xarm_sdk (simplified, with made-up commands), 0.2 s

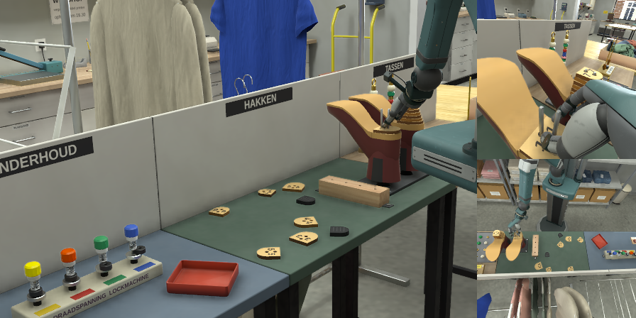R 620 -94 996, 44 36 -83, 65 -76 1, 8, tips 18 35 121, 16 73 125, 6 44 69. Base. Camera -925 1004 1440, 89 -36 -28, -39 -92 -4
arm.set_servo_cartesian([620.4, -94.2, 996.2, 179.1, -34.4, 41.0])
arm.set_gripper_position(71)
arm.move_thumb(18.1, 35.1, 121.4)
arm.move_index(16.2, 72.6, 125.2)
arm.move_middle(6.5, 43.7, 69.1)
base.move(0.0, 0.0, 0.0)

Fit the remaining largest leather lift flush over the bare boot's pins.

arm.set_servo_cartesian([618.7, -90.2, 995.1, 179.9, -34.2, 40.6])
arm.set_gripper_position(171)
arm.move_thumb(15.0, 17.6, 124.9)
arm.move_index(15.2, 76.6, 125.7)
arm.move_middle(6.5, 43.2, 70.7)
base.move(-0.1, 0.0, 0.0)
